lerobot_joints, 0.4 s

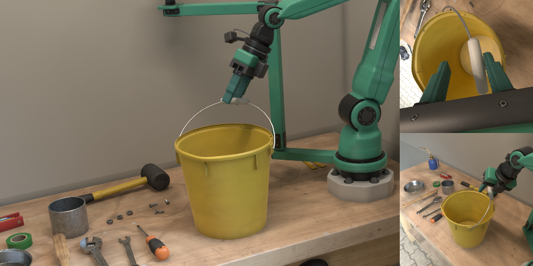R joints 55 -25 128 46 39, 192 -272 301, 30 -42 -86, -95 0 -32, 48. Camera 1652 327 748, -86 -41 -32, -40 91 -9
{"j1.pos": 54.8, "j2.pos": -25.0, "j3.pos": 128.3, "j4.pos": 45.8, "j5.pos": 39.2, "grip.pos": 44}

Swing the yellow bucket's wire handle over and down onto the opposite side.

{"j1.pos": 50.5, "j2.pos": -22.0, "j3.pos": 122.3, "j4.pos": 48.9, "j5.pos": 43.4, "grip.pos": 44}
